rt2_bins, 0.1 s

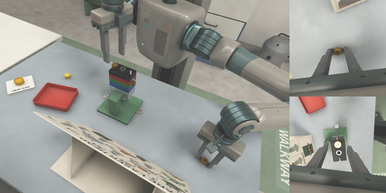R 430 63 1101, 0 0 -100, -100 -2 0, 60. L 390 504 868, 0 0 -100, 5 -100 0, 40. Camera 791 497 1495, -54 -41 -73, -68 73 9

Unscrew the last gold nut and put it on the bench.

0 128 128 122 128 128 120 175 128 128 128 128 128 128 176
